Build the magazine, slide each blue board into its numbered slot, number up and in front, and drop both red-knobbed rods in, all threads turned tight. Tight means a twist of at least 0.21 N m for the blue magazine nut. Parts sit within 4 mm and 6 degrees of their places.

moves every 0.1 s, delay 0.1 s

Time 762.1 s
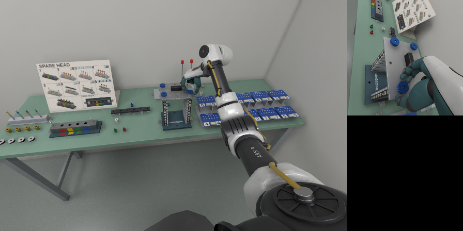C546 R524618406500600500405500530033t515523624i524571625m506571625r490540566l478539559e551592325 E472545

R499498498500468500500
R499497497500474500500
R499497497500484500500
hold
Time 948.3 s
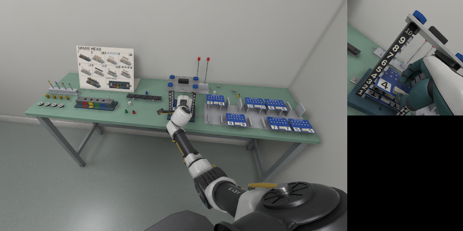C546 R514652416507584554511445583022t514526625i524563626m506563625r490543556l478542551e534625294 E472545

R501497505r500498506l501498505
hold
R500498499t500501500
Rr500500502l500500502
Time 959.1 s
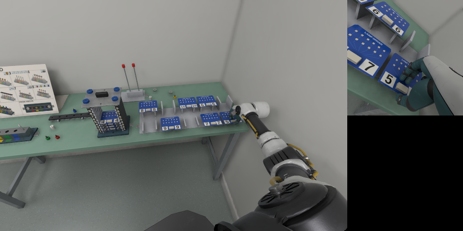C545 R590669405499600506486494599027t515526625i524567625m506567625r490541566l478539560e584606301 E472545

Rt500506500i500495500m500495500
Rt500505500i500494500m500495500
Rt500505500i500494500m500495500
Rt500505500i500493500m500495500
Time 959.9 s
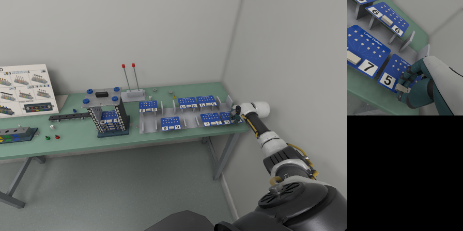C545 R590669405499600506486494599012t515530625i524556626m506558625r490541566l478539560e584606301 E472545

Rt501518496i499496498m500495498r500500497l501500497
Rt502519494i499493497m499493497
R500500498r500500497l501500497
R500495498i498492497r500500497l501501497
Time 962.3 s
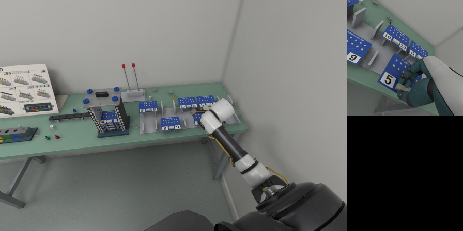C546 R544650385500600505497495600009t515533625i524557626m506558625r490543556l478542551e575622285 E472545

B501514516
B501529533
B500543550
B500554561
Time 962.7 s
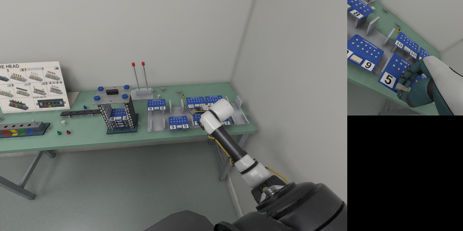C546 R542651384500600505497495600009t515533625i524557626m506558625r490543556l478542551e572622284 E472545

B500560567
B500559566
B499555563
B500545553
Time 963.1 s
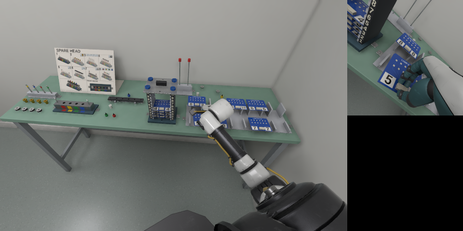C546 R545650385501600505497495600009t515534625i524557626m506558625r490543556l478542551e577622285 E472545

B500533539
B500517520
hold
hold
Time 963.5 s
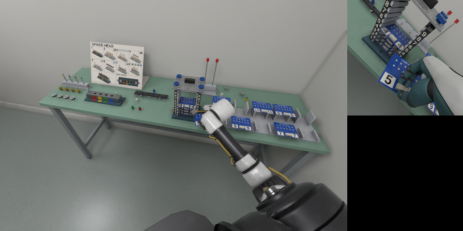C545 R545650385501600505497495600009t515533625i524557626m506558625r490543556l478542551e578621286 E472545

R502500501500500501500
hold
hold
hold
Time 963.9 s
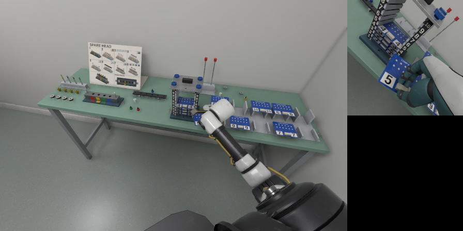C546 R543651385500600505497495600009t515534625i524557626m506558625r490543556l478542551e575622285 E472545

hold
hold
R500499500
R495498499500501500500
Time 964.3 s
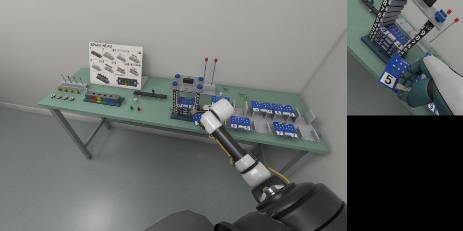C545 R544651385500600505497495600009t515534625i524557626m506558625r490543556l478542551e575622285 E472545

R487497498
R476497497500503500500
R466497497500505500500
R457498497500508500500
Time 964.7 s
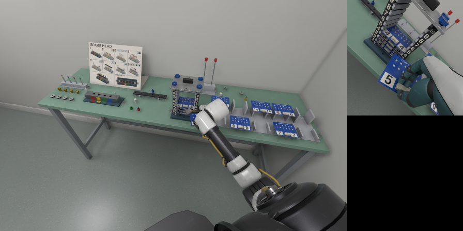C545 R536650384500600505501495600009t515534625i524557626m506558625r490543556l478542551e564626285 E472545

R451497498500510500500
R452498500500511499500
R458497503500510499500
R471497507500508500500
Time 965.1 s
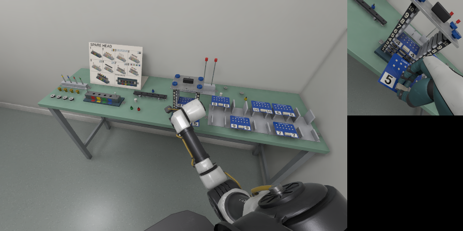C545 R518650384501600505515495599009t515534625i524557626m506558625r490543556l478542551e538630286 E472545

R484497511500506500500
R495498517
R501498521t501516495i499493498m499491496
R504497519
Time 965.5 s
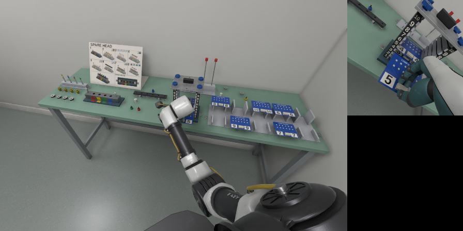C545 R514650391501600505520495598009t515534625i524558626m506558625r490543556l478542551e532627292 E472545

R503497513
R502497506
hold
hold
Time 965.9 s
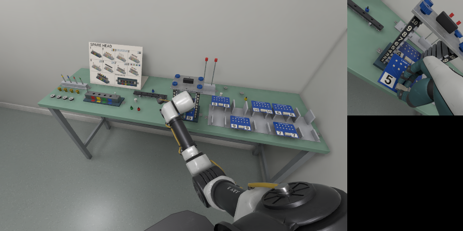C546 R515649395501600505520495598009t515534625i524558626m506558625r490543556l478542551e532625295 E472545

hold
hold
R499498503501500501500
R499498507502500501500
R501498510
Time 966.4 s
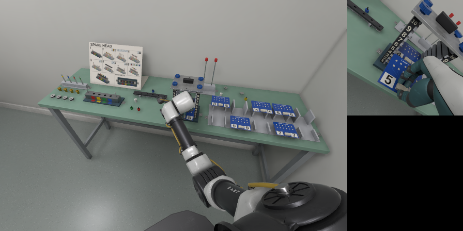C546 R515649396500600506520494598009t515534625i524558626m506558625r490543556l478542551e532625295 E472545

R502499510
R503498512501500500500
R503498515502500500500
R504499519502500500500
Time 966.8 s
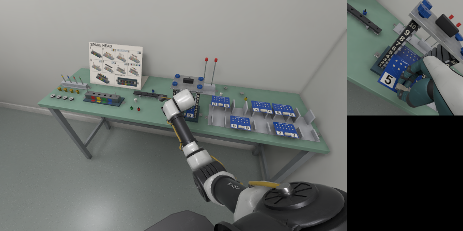C546 R516650402500600507520493598009t515533625i524558626m506557625r490543556l478542551e532622299 E472545

R504500520502500500500
R503499518503500500500
R502499513
R502498506
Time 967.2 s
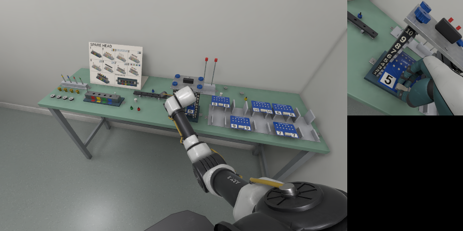C546 R518650409500600510520490597009t515533625i524557626m506557625r490543556l478542551e532619304 E472545

R501498501
hold
hold
R499497498505500498500t500508498i499496499m500495498
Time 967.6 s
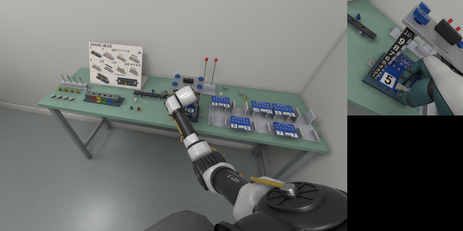C546 R518650410500599510520490597009t515533625i524557626m506557625r490543556l478542551e532618304 E472545

R500497499509501497500t501500500i500499500m500499500
R500496499514501496500t500498500i500502500m500502500
R501495500516501496500t500496500i500504500m500504500
R501496501518500495500t500495499i500508499m500507499r500499502l500499501
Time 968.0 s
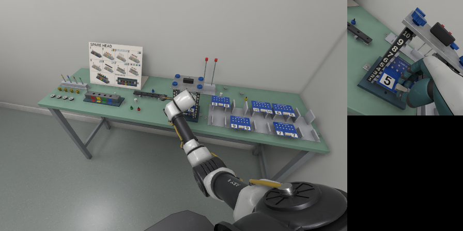C546 R518649411505596526520473594014t515531625i524559626m506559625r490543556l478542551e533622299 E472545

R501496503519500496500t500496500i500506500m500505500r500497503l501498505
R501497504519500496500t500499500r500498506l500499504
R501497504518500496500t500501500i499500500r500499504l501498504
R501496504518500496500l500499504
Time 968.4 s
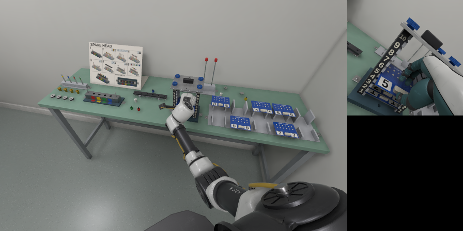C546 R519648414511586550518449584022t515527625i524565626m506564625r490540561l478540555e535626293 E472545

R501497504518500496500t500502500r500500502l501499504
R501497505518500496500r500500502l500501503
R501498505517499497500t500501500m501500500r500500502l501500502
R501497506513499498500r500500502
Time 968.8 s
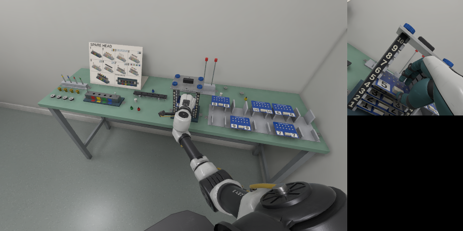C546 R520647417515571568515430570020t515529625i523564626m506564625r490540563l478539559e539627293 E472545

R501498506r500500502
R500497504r500500502
R500498501501500500500
hold
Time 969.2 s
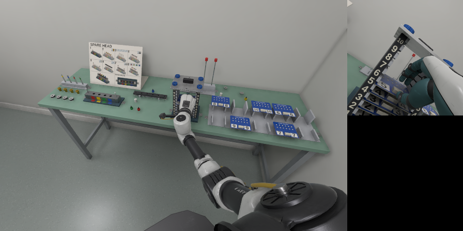C546 R520647419515567573514426566020t515529625i523564626m507564625r490540566l479539560e540626294 E472545

hold
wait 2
R499497499
R500496499
hold
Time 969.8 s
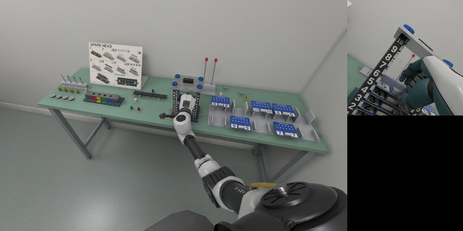C546 R520646419515567573514426565020t515529625i523564626m507564625r490540566l479539560e540625295 E472545

hold
hold
hold
R500498499
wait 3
R500498500
hold
hold
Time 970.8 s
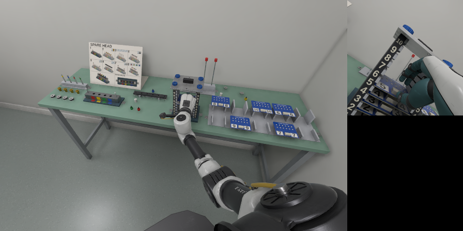C546 R520646419515567573514426565020t515529625i523564626m507564625r490540566l479539560e540625295 E472545

R499498499
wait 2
R499498494t500496500i500504500m500504500
R497498487499500500500
R495498476
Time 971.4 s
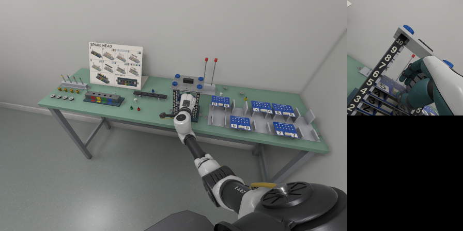C546 R520646418515567573514426566024t515528625i523566626m507566625r490540566l479539560e540626293 E472545

R493498468498500500500
R493498465498500501500
R495498469498500501500
R503499476497500500500
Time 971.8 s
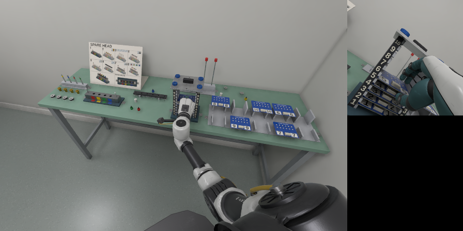C545 R518646407514569571514428568028t515525625i524568626m507568625r490540566l479539560e541631282 E472545

R514499483495500500500
R530500490493500501500
R542500496491499502500
R551500502489499502500
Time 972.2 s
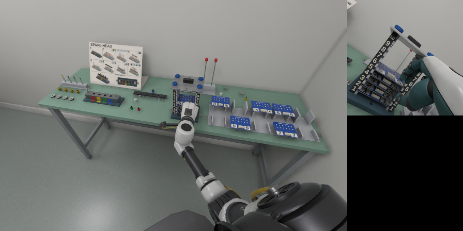C545 R526647401513574565515433573028t515525625i524568626m507568625r490540566l479539560e549632278 E472545

R552499506488498502500
R552500509488498501500
R551499511488498501500
R545500510489499502500
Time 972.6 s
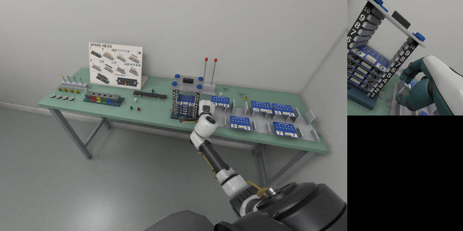C545 R546648404510584553514446583028t515525625i524568626m507568625r490540566l479539560e566627283 E472545

R539500509490500502500
R528500506493500501500
R517498503495500500500
R507498500
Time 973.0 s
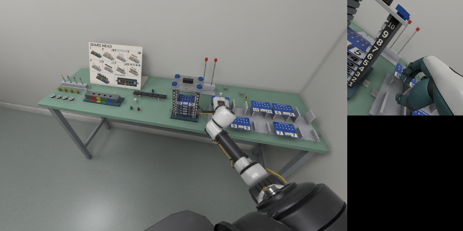C546 R560649407507590542514457589028t515525625i524568626m507568625r490540566l479539560e575621287 E472545

hold
hold
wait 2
R499499500
hold
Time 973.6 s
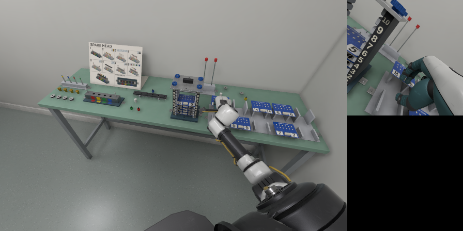C546 R562649407507591541514458590028t515525625i524568626m507568625r490540566l479539560e576620287 E472545

R499499500
hold
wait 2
B500498499
B499492498
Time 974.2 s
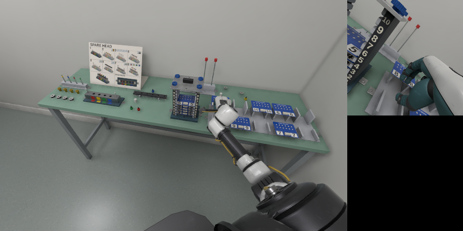C546 R562649407507591541514458590028t515525625i524568626m507568625r490540566l479539560e576621287 E472545

B497484496
B495476493
R503500500500500501500 B493469490
R502499499 B492464489
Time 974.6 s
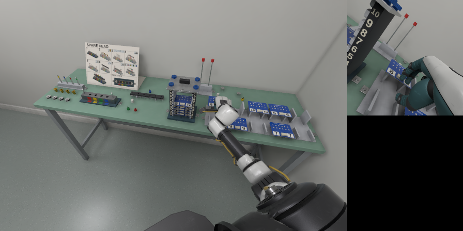C545 R563649407508591541514458590028t515525625i524568626m507568625r490540566l479539560e579620288 E472545

B492459488
B492458488
B492458488
B492461489
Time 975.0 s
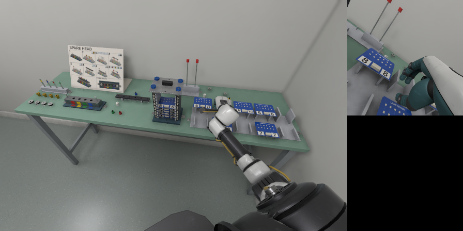C546 R562649407507591541514459590028t515525625i524568626m507568625r490540566l479539560e578620288 E472545

B492463489
B493469490
B495475492
B497483495
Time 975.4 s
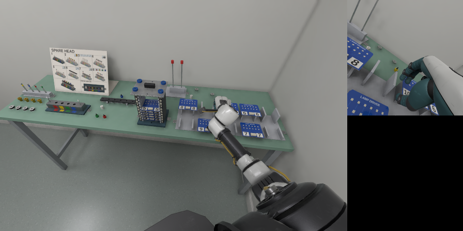C546 R561649407507591541514459590028t515525625i524568626m507568625r490540566l479539560e575621287 E472545

B499491498
hold
hold
hold
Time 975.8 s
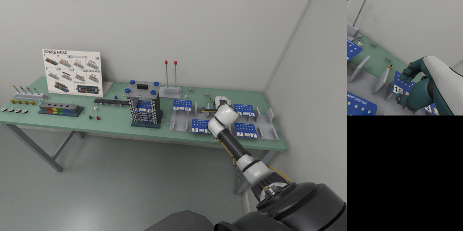C546 R561649406507591541514458590028t515525625i524568626m507568625r490540566l479539560e575621287 E472545

hold
hold
R506498500499500500500
R512497501497499500500
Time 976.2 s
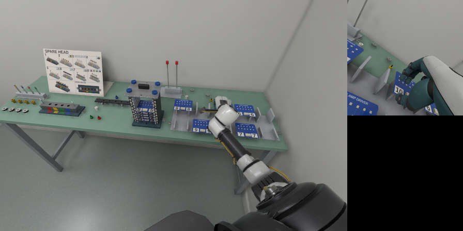C546 R562649407507591541514459590028t515525625i524568626m507568625r490540566l479539560e576620288 E472545

R525496503494499501500
R538495504492499502500
R550494505490498502500
R556494505488497502500
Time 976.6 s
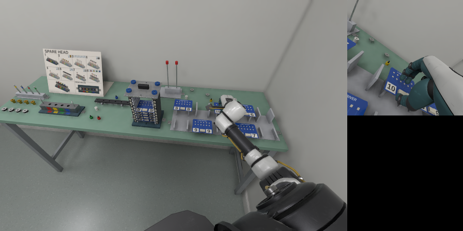C546 R573648408505594533513467593028t515525625i524568626m507568625r490540566l479539560e586612291 E472545

R558495504487498502500
R556497503487499501500
R552502502488499501500
R545505501489499501500
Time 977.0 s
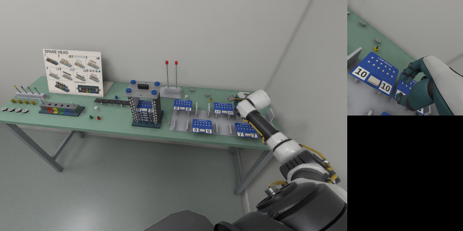C546 R596648410502599516511484598028t515525625i524568626m507568625r490540566l479539560e592600298 E472545

R530507500492500501500
R517506499494501501500
R506505498
R501500498499500500500
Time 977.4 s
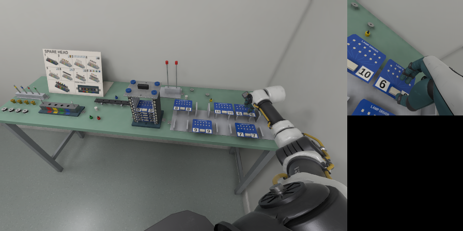C546 R607651410500600505512495599028t515525625i524568626m507568625r490540566l479539560e589597304 E472545

hold
hold
R499498498
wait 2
R498498497
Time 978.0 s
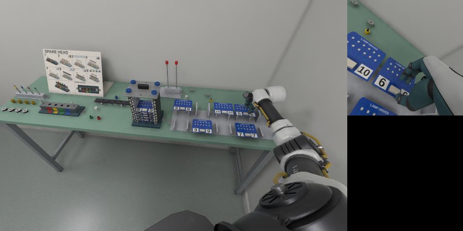C546 R608652410500600505511495599028t515525625i524568626m507568625r490540566l479539560e589597304 E472545

hold
hold
hold
R499500498
R498504498
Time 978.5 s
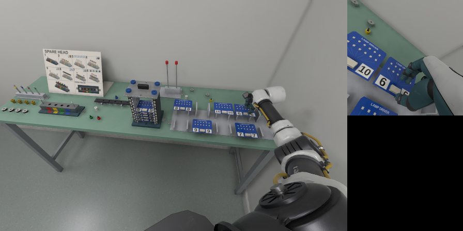C546 R607652409500600505511495599028t515525625i524568626m507568625r490540566l479539560e589597303 E472545

R498511498
R497514499
R497513499500500499500
R498508499
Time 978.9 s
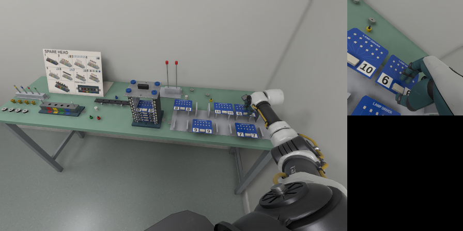C546 R607657409500600505511495599028t515525625i524568626m507568625r490540566l479539560e586599305 E472545

R499504498
hold
hold
R499499498500501500500t500507500i500495500m500495500
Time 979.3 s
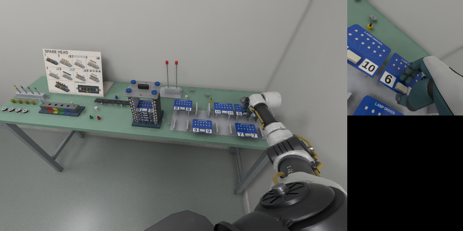C546 R607659410501600505511495599028t515525625i524568626m507568625r490540566l479539560e585600305 E472545

hold
Rt500507500i500494500m500495500
Rt500506500i500494500m500495500
Rt500506500i500494500m500495500
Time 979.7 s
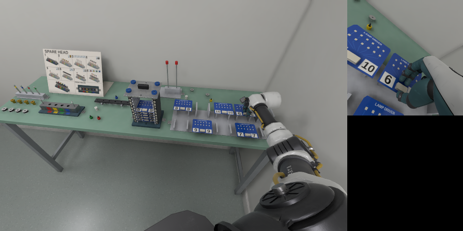C546 R607659410501600505512495599017t515531625i524564626m507563625r490540566l479539560e585600305 E472545

Rt500501499i500493499m500495500
Ri500493499m500495500
Rt500504499i500498500m500499500
Rt501511498i499498499m499498499r500500499l500500499
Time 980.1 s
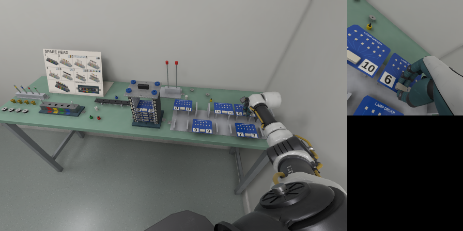C546 R607659410501600505512495599012t515531625i524558626m507558626r490540566l479539560e585600305 E472545

Rt502518495i499497498m499497498r500500497l500500498
R499499498t502520494i499494498m499494497l501500497
R499494498t502517495r500500497
R499487497i498492498m500493497r500500497l501501497
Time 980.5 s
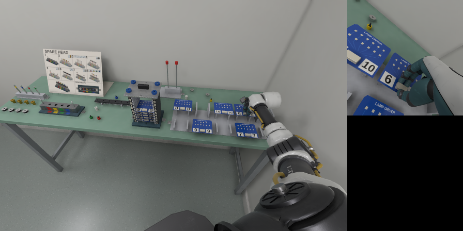C545 R607659410501600505512495599009t515535625i524559626m506559625r490540563l479539557e585600305 E472545

R498477496i498492497
R496469495t501515495i498491497r500500497l500500498
R487468491r500500497l500500498
R477471487
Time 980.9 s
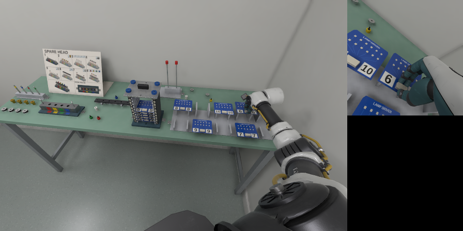C546 R606650408501600505512495599009t515535625i523559626m507559625r490540560l479539555e593597300 E472545

R463479482r500501497l500501498
R454485479500501500500
R449493477
R448497478i499492497r499501499l500501499
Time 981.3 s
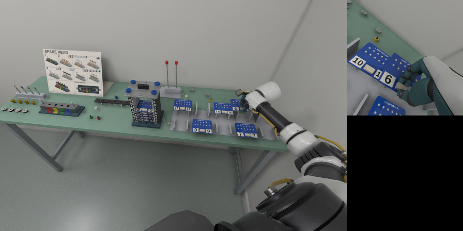C546 R591643401502600505513494599009t515535625i524559626m507559625r490541557l479540552e600594293 E472545

R448500478
R447499478500501501500
R448498477r500502499l500501499
R449497478
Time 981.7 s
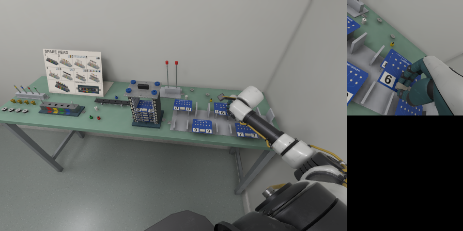C546 R571643393501600506514494599009t515535625i524559626m507559625r490542556l478541552e595604289 E472545

R454496480
R460495483
R471496487
R481497491
